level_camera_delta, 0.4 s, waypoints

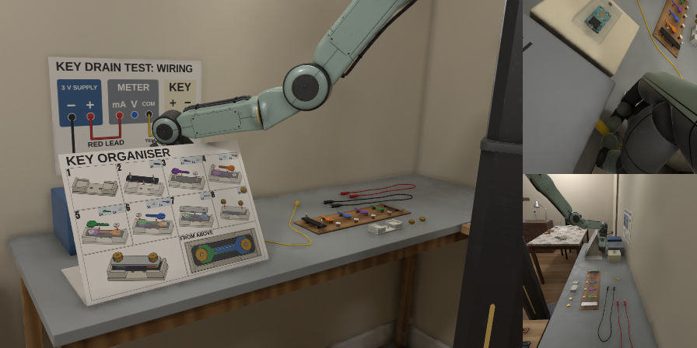R -171 424 1171, -22 95 -22, 83 31 47, 0, tips 23 43 129, 25 65 131, 8 54 76, -13 52 67. Base. Camera 1265, 1 23 97, 100 -3 0

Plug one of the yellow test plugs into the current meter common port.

R498501502500500501501t502515490i502489494m500501499r500500499 B500500501
